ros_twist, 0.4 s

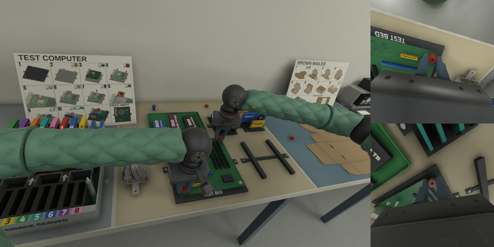R 712 -110 849, -1 0 -100, -29 -96 0, 20. L 496 106 847, 0 0 -100, -3 100 0, 20. Base. Camera 208 247 1380, 72 -27 -64, -23 -96 14

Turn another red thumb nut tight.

right_twist: {linear: {x: -0.001, y: 0.000, z: 0.000}, angular: {x: -0.01, y: 0.00, z: -2.04}}
right_gripper: {position: 0.015}
left_twist: {linear: {x: 0.000, y: 0.000, z: 0.002}, angular: {x: 0.01, y: 0.00, z: -2.04}}
left_gripper: {position: 0.016}
cmd_vel: {linear: {x: 0.000, y: 0.000}, angular: {z: 0.000}}
